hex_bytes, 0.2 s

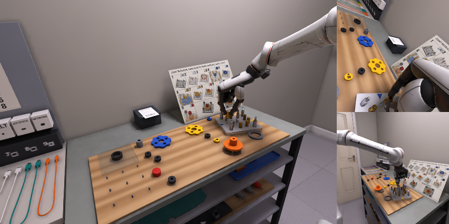R 253 364 751, -3 100 1, -91 -4 42, 0, tips 21 51 176, 23 79 178, 9 64 89, -14 60 80, -31 59 73. Base. Camera 1257, -3 42 91, 100 8 0

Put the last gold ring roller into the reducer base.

80C7FC8297EE7F1800FF5800800800800800800800800800800800800800800800800800800
